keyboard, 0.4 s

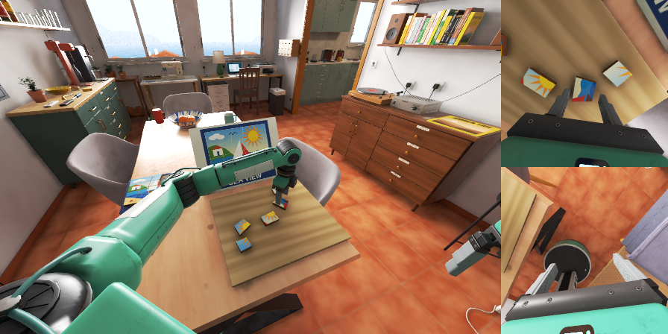R 413 327 130, 0 100 0, 91 0 -41, 110. L 129 526 529, 0 100 0, 56 0 83, 57. Base. Camera 580, 0 58 81, 100 0 0

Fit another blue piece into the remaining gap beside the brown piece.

L> d1 f10 s2
